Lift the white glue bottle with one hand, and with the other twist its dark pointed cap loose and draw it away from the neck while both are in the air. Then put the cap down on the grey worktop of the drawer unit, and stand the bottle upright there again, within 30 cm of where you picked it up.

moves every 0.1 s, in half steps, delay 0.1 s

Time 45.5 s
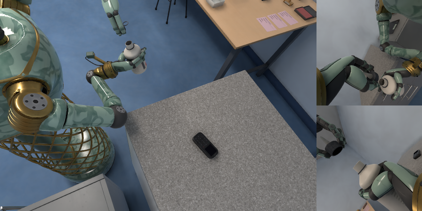C562 R492630376556470577575478438032t512514603i518567606m504551605e476641311 L478605372530595496470513595022t512479604i520445606m506444605e415569424

R542502411499492508500e501488388 L526524417
R539504414499494508500 L524532421496502498500
R538506412499494508500 L523542425494502500500
R539508414499492508500 L521548429494500500500t503484496
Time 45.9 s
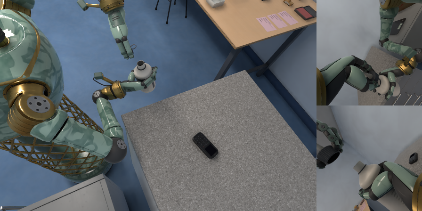C562 R502631356553473581580484443032t512514603i518567606m504551605e476639286 L485610353529596494470515594022t512479604i520445606m506444605e426569414

R541508415499494508500 L521554435494500500500
R541508412499494508500 L519560439494500500500
R539510414499494508500 L516568444496500501500
R539510414499494508500 L515572450496500501500
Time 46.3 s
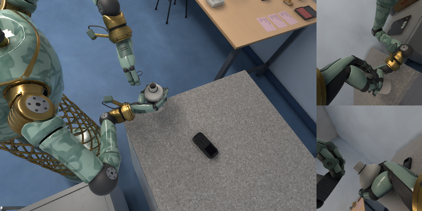C562 R511633337549477584585489448032t512514603i518567606m504551605e472626265 L490622338528596491471518594023t513479604i520445606m506444605e436572403

R541512415498494510500 L513574454494500500500
R541514415498494510500 L511578461494502500500
R539514416499494508500 L510580465494502500500
R536512422499494508500 L506582471494500500500
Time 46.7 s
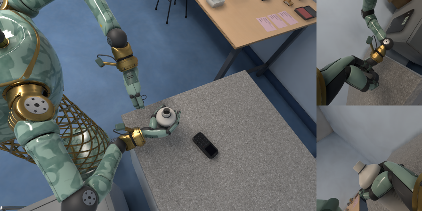C562 R520636317546481587588495453032t512514603i518567606m504551605e463615254 L494639327527595487471521593023t513479604i520445606m506444605e444582394

R531510431499494508500 L505582478496500501500
R522508449500496506500t505541484i499476493m500480493 L501570486497500500500
R514506467500498503500i499475492m501478492 L499556493
R505502485 L496536498
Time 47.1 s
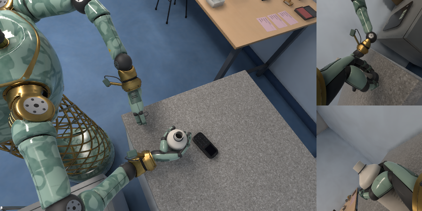C562 R527639302542483589590500457030t513515603i517565606m504551605e459610250 L496656321526595484471524593023t513479604i520445606m506444605e449595389

R499498498498502501500i500484495 L494520500
L494508502
Ri501486497m502480491
hold
